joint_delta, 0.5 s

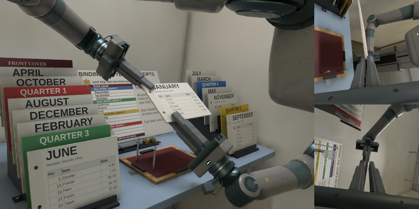R joints 11 15 -85 102 -116 -66 10, 393 108 186, 75 35 56, -57 -8 82, 13. L joints 91 41 -109 88 -28 82 -35, 494 139 259, -64 -57 -51, -57 -8 82, 4. Torso joints 743. Base. Camera -177 580 383, 80 -57 -21, -56 -82 10

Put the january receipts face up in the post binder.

R502500502501503503500500 L500499501501501499500496 B500500500
